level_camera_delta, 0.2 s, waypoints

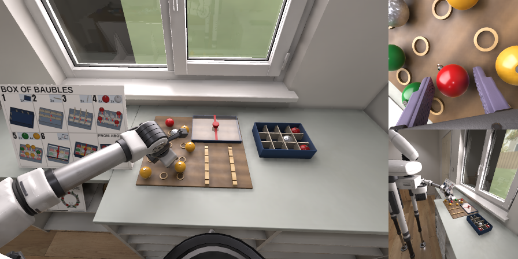R -106 524 382, 1 91 41, 70 29 -65, 51. Base. Head 16 45. Camera 560, 0 71 71, 100 0 0

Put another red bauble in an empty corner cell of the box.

R500488495500500500500 B500500500
